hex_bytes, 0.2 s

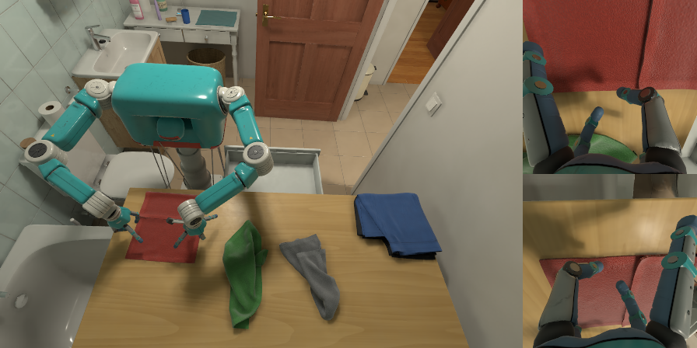R -486 983 410, 9 99 9, 73 -13 67, 30, tips 0 -22 123, 97 0 108, 0 22 123, -92 0 112. L -217 981 387, -8 99 9, -67 -12 73, 31, tips 0 22 123, 96 0 108, 0 -22 123, -94 0 110. Base. Camera 1881, 4 82 57, 100 -4 0

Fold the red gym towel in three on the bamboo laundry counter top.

7126F97DA82280281FC298008008008008008008008008008008008009127177E083A7FB7FFC0D800800800800800800800800800800800800800800800
